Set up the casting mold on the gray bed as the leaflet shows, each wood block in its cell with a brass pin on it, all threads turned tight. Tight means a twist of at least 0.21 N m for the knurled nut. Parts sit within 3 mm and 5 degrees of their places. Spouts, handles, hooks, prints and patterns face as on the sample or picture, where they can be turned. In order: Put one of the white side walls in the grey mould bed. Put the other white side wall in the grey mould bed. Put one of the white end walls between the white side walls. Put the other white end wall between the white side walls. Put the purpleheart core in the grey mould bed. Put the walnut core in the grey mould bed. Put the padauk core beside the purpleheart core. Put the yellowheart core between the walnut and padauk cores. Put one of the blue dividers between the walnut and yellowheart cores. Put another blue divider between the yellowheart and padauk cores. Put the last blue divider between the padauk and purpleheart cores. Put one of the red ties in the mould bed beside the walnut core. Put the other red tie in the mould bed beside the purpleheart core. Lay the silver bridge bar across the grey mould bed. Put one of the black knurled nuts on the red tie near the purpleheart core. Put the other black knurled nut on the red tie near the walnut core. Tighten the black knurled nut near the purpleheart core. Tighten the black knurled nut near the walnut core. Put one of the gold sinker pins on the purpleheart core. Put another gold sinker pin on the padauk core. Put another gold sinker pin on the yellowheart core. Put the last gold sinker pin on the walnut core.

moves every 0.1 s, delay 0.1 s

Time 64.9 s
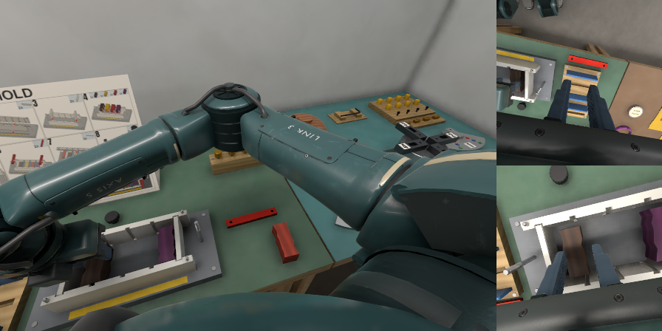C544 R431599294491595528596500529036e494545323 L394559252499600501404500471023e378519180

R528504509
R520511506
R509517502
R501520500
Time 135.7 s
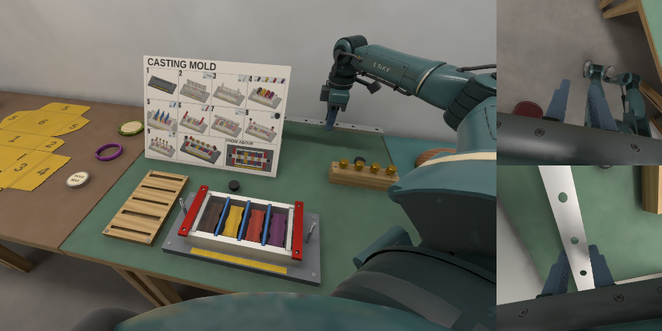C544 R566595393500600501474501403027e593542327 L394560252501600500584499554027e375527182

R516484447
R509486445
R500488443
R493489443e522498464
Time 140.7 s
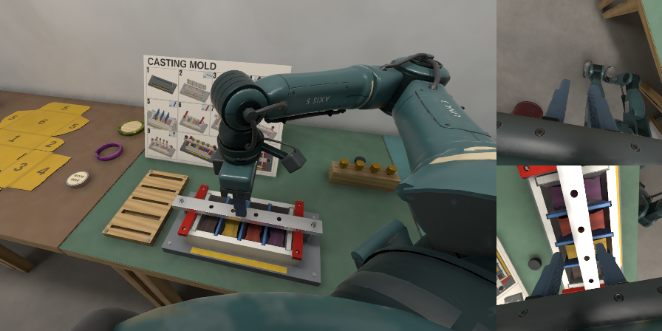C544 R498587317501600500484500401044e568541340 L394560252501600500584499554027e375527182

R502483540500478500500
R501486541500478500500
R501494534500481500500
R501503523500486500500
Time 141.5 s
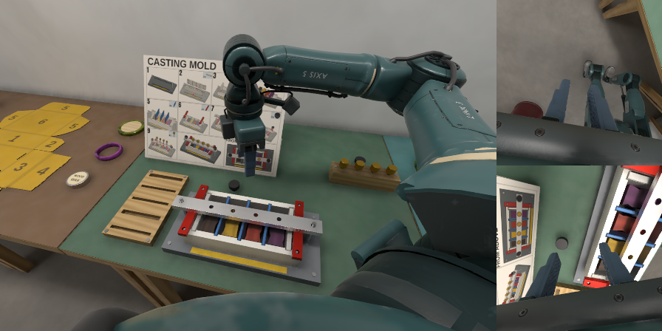C544 R499584339501600499524499403054e572540338 L394560252501600500584499554027e375527182

hold
B500500499
B500500492
B500500480
R500500500 B499500465
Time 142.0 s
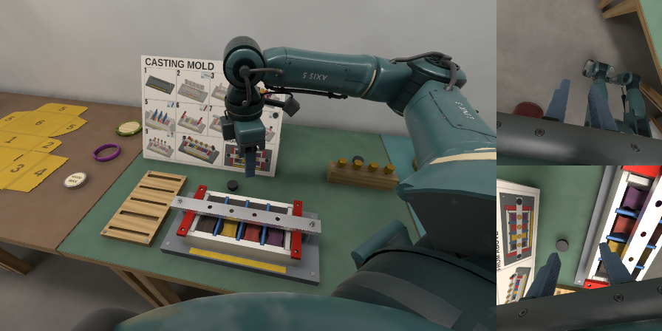C544 R499584339501600500524500403054e573540338 L394560252501600500584499554027e375527182

B499501452
B499501441
B499501433
B499501428
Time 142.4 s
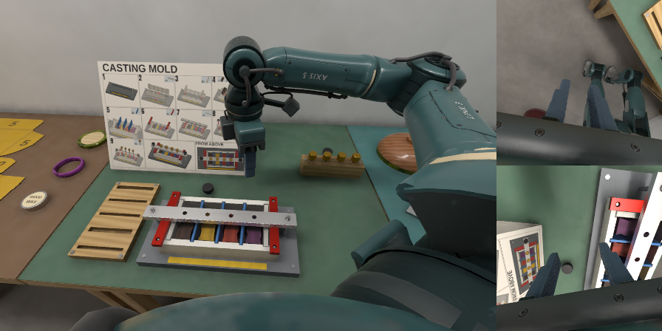C544 R499584339501600500524500403054e570540340 L394560252501600500584499554027e377527179

B499501427
B499501428
B499501433
B499501440
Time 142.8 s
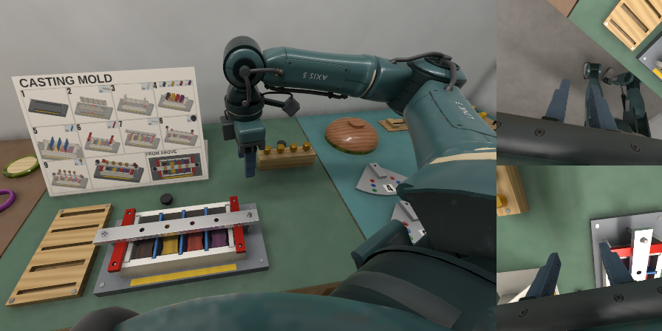C544 R499584339500600500524500403054e572540338 L394560252501600500584499554027e375527182

B499501450
B499501462
B500501475
hold
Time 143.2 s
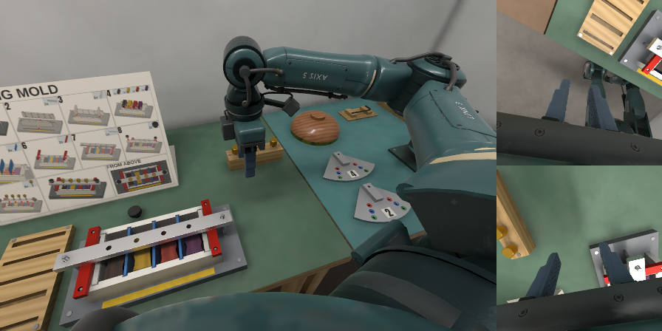C544 R499584339500600500524500403054e572540338 L394560252501600500584499554027e375527182

hold
hold
hold
hold
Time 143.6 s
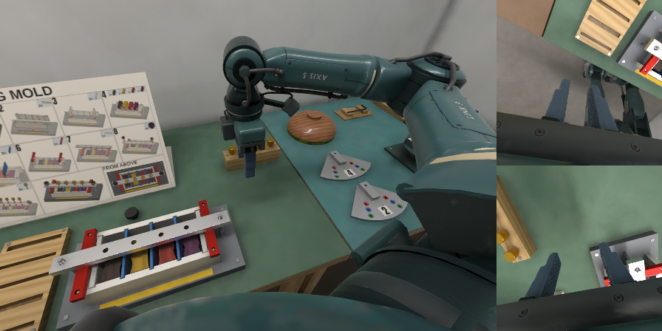C544 R499584339501600500524500403054e572540338 L394560252501600500584499554027e375527182

R500501506500497500500
R500501514500492500500
R500503526499485500500
R500504538499479500500
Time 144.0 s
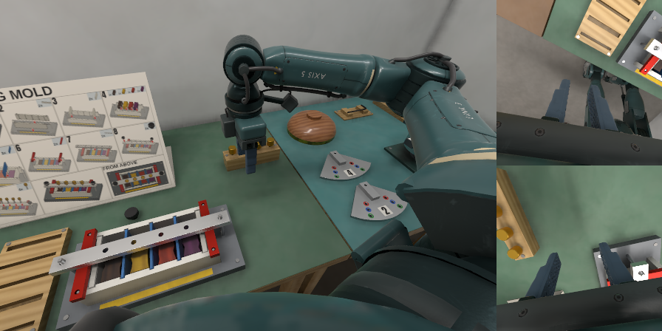C544 R499585341501600500529500404054e572540338 L394560252501600500584499554027e375527182

R500505550499472500500
R500505557500467500500
R500505562500465501500
R500507562499464501500
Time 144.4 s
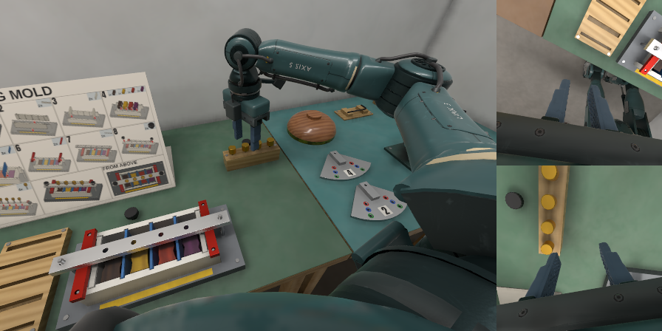C544 R499587365501600499569499427054e569541339 L394560252501600500584499554027e375527182

R500512561500465501500
R500518557500468501500
R500528543501475500500
R500535528501483500500
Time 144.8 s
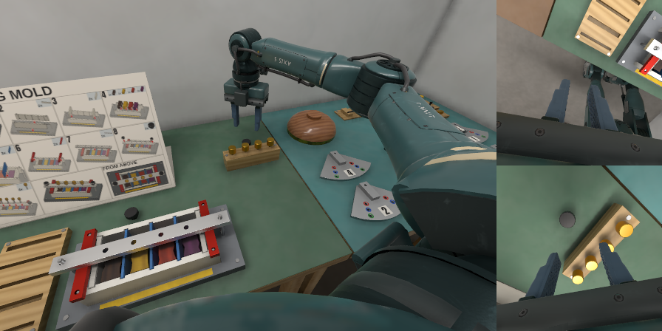C544 R500593390500600498595499468054e557543342 L394560252501600500584499554027e375527182

R500530514501492500500
R499521506501497500500
R499510501
R500503500
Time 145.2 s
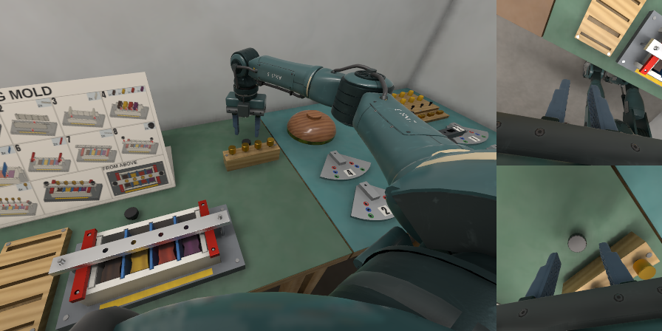C544 R499604396500600499598499479054e551547342 L394560252501600500584499554027e375527182

R500500500
hold
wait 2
R500505500
R499511501
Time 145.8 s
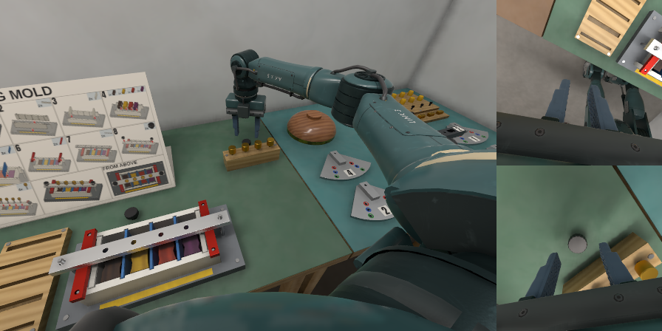C544 R499604396500600499598499479054e551548342 L394560252501600500584499554027e375527182

R499518501
R499522501
R500520501501500500500
R500514501
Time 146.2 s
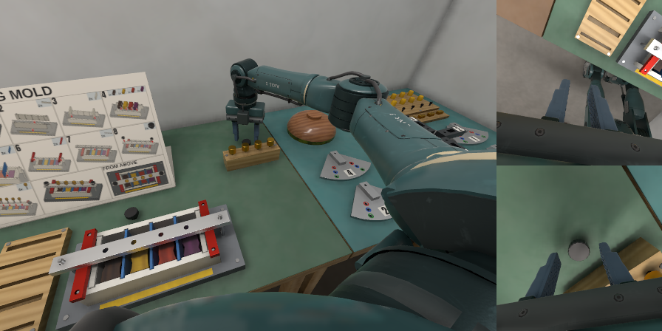C544 R499611396500600499598499479054e550551342 L394560252501600500584499554027e375527182

R500507500
hold
hold
R500499500500500500460
R500500500500500500460
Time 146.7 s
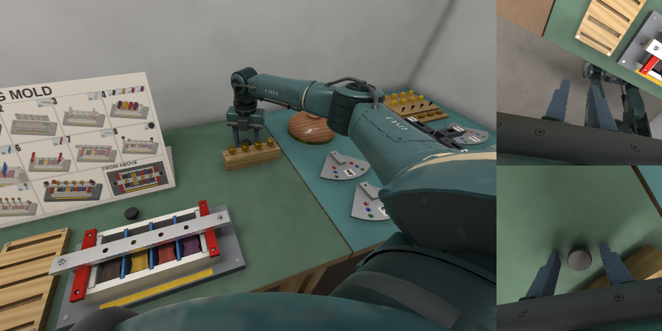C544 R499615396500600500598500479054e549552342 L394560252501600500584499554027e375527182

R500500500500500500460
R500500500500500500460
R500500500500500500464
hold
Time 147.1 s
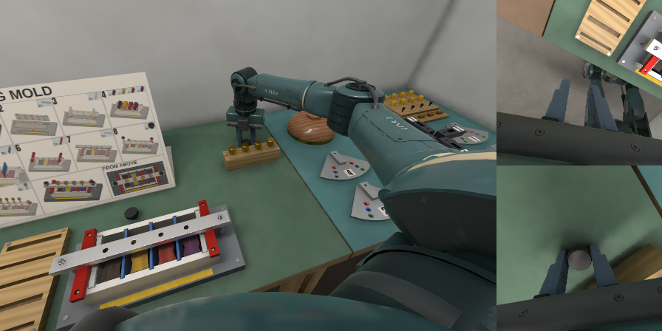C544 R499615396500600500598500479029e549552342 L394560252501600500584499554027e375527182

hold
hold
R500493500
R500484500
R500469499500499500500
